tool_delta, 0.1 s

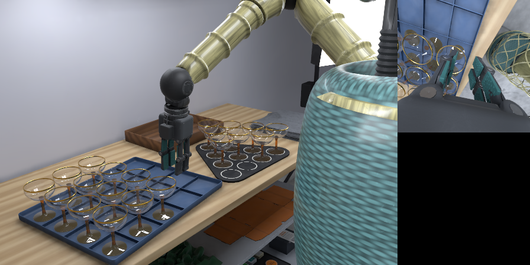R -81 464 1040, -7 100 7, 81 10 -57, 36. Camera 631, -1 34 94, 100 3 0

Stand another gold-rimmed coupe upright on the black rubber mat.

R482498512500499500500
